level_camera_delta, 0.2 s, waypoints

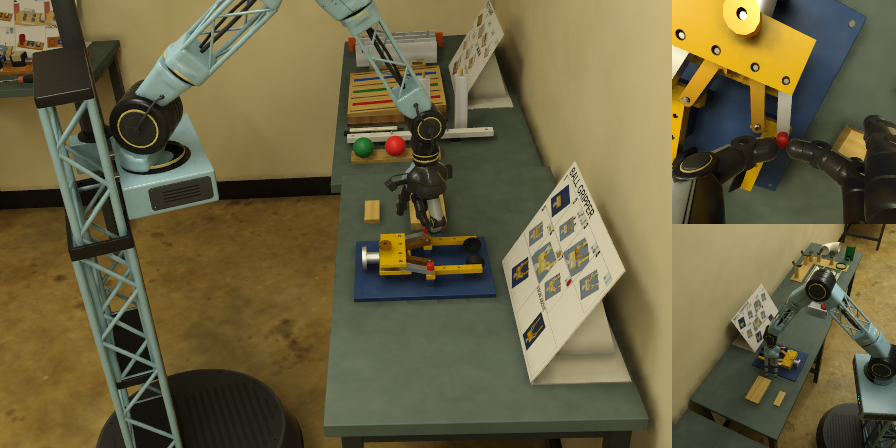R 145 1040 1675, 1 100 0, -30 0 95, 8, tips 0 -18 159, 30 102 174, 0 13 162, -30 95 176. Camera 1113, -4 52 85, 100 7 0

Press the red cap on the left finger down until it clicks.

R500492500500500500503t500498500i500499501m500502499r500500500
